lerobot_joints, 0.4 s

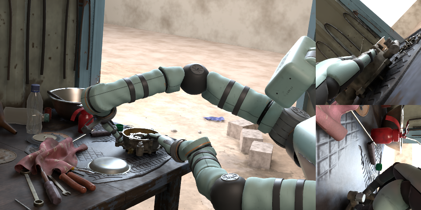R joints 136 60 -122 61 146 -145 137, 639 -414 48, -60 -14 -79, 22 -98 0, 8, tips 13 25 104, 13 54 105, 6 36 62. L joints 114 0 -74 72 24 -46 84, 530 -366 7, 33 -53 -78, -41 67 -62, 20, tips 58 -74 73, 26 -104 95, 5 -109 101. Torso joints 19. Camera 803 1079 545, -18 -95 -25, -98 16 9
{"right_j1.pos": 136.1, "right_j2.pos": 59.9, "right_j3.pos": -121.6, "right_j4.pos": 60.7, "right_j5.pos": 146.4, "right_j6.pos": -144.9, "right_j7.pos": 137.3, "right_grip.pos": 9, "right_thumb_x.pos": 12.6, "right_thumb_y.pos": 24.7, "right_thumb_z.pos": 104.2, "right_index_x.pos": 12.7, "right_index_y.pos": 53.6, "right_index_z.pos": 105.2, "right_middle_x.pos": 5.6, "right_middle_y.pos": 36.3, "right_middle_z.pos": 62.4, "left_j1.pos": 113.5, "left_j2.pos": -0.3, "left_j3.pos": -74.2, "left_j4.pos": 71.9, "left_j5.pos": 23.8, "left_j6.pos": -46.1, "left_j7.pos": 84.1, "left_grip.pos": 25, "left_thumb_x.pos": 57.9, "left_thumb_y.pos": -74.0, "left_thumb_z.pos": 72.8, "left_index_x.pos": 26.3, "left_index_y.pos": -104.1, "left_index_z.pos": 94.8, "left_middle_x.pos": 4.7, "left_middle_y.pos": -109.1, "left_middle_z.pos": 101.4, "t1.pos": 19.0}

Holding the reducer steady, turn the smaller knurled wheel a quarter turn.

{"right_j1.pos": 136.2, "right_j2.pos": 59.9, "right_j3.pos": -121.6, "right_j4.pos": 60.4, "right_j5.pos": 146.4, "right_j6.pos": -145.0, "right_j7.pos": 137.1, "right_grip.pos": 10, "right_thumb_x.pos": 12.6, "right_thumb_y.pos": 24.9, "right_thumb_z.pos": 104.2, "right_index_x.pos": 11.9, "right_index_y.pos": 54.6, "right_index_z.pos": 105.3, "right_middle_x.pos": 5.6, "right_middle_y.pos": 36.3, "right_middle_z.pos": 62.4, "left_j1.pos": 114.6, "left_j2.pos": -0.9, "left_j3.pos": -75.5, "left_j4.pos": 70.2, "left_j5.pos": 27.2, "left_j6.pos": -46.1, "left_j7.pos": 82.6, "left_grip.pos": 6, "left_thumb_x.pos": 57.9, "left_thumb_y.pos": -74.0, "left_thumb_z.pos": 72.8, "left_index_x.pos": 22.3, "left_index_y.pos": -72.1, "left_index_z.pos": 104.8, "left_middle_x.pos": 2.7, "left_middle_y.pos": -106.1, "left_middle_z.pos": 103.4, "t1.pos": 18.2}
